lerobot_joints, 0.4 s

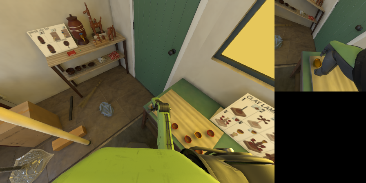R joints -4 -4 105 -64 -7, 460 -122 873, 0 0 -100, 100 10 0, 36, tips 15 12 125, 15 83 125, 6 44 75, -10 40 66. Torso joints 841. Base. Camera 122 2 1584, 56 2 -83, 3 -100 0
{"j1.pos": -4.5, "j2.pos": -4.5, "j3.pos": 105.3, "j4.pos": -64.0, "j5.pos": -7.3, "grip.pos": 38, "thumb_x.pos": 14.9, "thumb_y.pos": 11.7, "thumb_z.pos": 124.7, "index_x.pos": 14.8, "index_y.pos": 82.7, "index_z.pos": 125.5, "middle_x.pos": 6.0, "middle_y.pos": 43.7, "middle_z.pos": 74.5, "ring_x.pos": -10.1, "ring_y.pos": 40.0, "ring_z.pos": 65.6, "t1.pos": 840.8, "forward.pos": 0.0, "left.pos": 0.0, "turn_left.pos": 0.0}

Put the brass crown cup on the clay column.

{"j1.pos": -4.6, "j2.pos": -4.3, "j3.pos": 103.4, "j4.pos": -61.8, "j5.pos": -7.1, "grip.pos": 32, "thumb_x.pos": 15.3, "thumb_y.pos": 16.3, "thumb_z.pos": 124.1, "index_x.pos": 15.3, "index_y.pos": 76.8, "index_z.pos": 124.9, "middle_x.pos": 6.0, "middle_y.pos": 43.6, "middle_z.pos": 74.4, "ring_x.pos": -10.1, "ring_y.pos": 40.0, "ring_z.pos": 65.7, "t1.pos": 840.8, "forward.pos": 0.0, "left.pos": 0.0, "turn_left.pos": 0.0}
